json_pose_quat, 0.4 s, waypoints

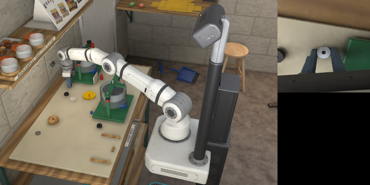R 767 -273 24, 1 -1 -100, 28 -96 1, 28. Base. Camera -54 1167 1166, 20 -78 -60, -97 -26 1
{"arm": {"position": [0.767, -0.273, 0.024], "rotation": [0.004, 0.990, 0.144, 0.003], "gripper": 0.028}, "base": [0.000, 0.000, 0.000]}

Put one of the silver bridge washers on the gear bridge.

{"arm": {"position": [0.759, -0.255, 0.111], "rotation": [0.005, 0.990, 0.144, 0.003], "gripper": 0.022}}
